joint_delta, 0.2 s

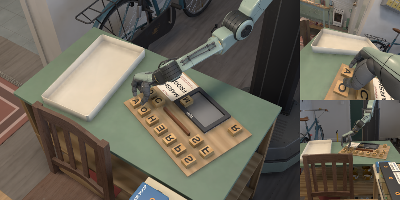R joints 28 43 43 -40 -74 105, 662 -458 873, 26 -17 -95, -50 -87 2, 26, tips 19 25 149, 20 87 150, 8 52 89, -13 48 79. Torso joints 696. Camera 1613 183 2130, -57 -35 -75, -46 88 -6

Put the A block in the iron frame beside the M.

R500499501499501501500t500500500i500500500m500500500r500500500
